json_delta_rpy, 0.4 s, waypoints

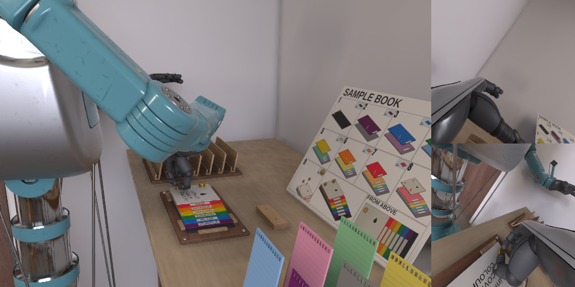R 320 -28 27, 0 -1 -100, -29 96 -1, 3, tips 18 33 106, 19 59 107, 6 43 65. L 347 293 241, 54 -84 -6, -80 -49 -34, 96, tips 15 12 123, 21 -106 124, 4 -106 125. Base. Camera 151 -943 384, 27 93 -25, 96 -28 -1

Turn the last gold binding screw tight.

{"right": {"position": {"x": -0.6, "y": -1.4, "z": -0.9}, "rotation": {"roll": 0.5, "pitch": -0.1, "yaw": -53.1}, "grip": 0.00, "thumb": {"thumb_x": 0.9, "thumb_y": 5.3, "thumb_z": -2.4}, "index": {"index_x": 0.9, "index_y": -6.2, "index_z": -2.8}, "middle": {"middle_x": 0.0, "middle_y": 1.0, "middle_z": -2.4}}, "left": {"position": {"x": 0.6, "y": 0.0, "z": -0.1}}, "base": {"forward": -0.6, "left": -0.3, "turn_left": 0.0}}
